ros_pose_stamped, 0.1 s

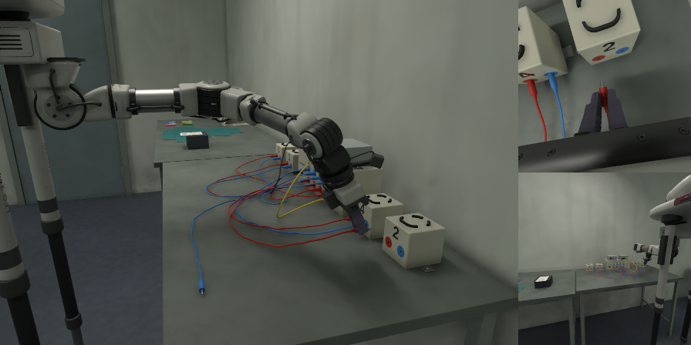R 865 -317 898, 43 -3 -90, -9 -100 0, 11. Base. Camera 471 -944 1239, 25 93 -29, 97 -26 -1
pose: {position: {x: 0.8650, y: -0.3171, z: 0.8983}, orientation: {x: 0.974, y: -0.045, z: 0.222, w: 0.008}}
gripper: {position: 0.0107}
base: {forward: 0.0000, left: 0.0000, turn_left: 0.000}

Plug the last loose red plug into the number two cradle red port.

pose: {position: {x: 0.8799, y: -0.3168, z: 0.8741}, orientation: {x: 0.975, y: -0.017, z: 0.222, w: 0.002}}
gripper: {position: 0.0000}
